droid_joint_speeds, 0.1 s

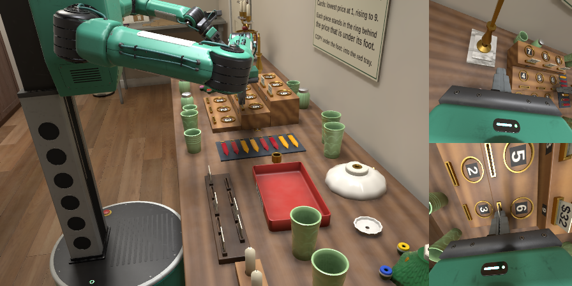R joints 77 25 -89 101 78 -83 -13, 538 -21 850, 0 9 -100, 100 -1 0, 1. L joints 84 83 -95 125 -122 41 -123, 562 357 944, 66 -26 -70, -8 -96 27, 0. Torso joints 601. Base. Camera 303 -1229 1313, 9 89 -46, 99 -14 -6

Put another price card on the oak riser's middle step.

[0.06, -0.17, -0.10, -0.10, -0.03, -0.21, 0.09, 1.00, 0.00, 0.00, 0.00, 0.00, 0.00, 0.00, 0.00, 1.00, 0.000, 0.000, 0.000, 0.00]
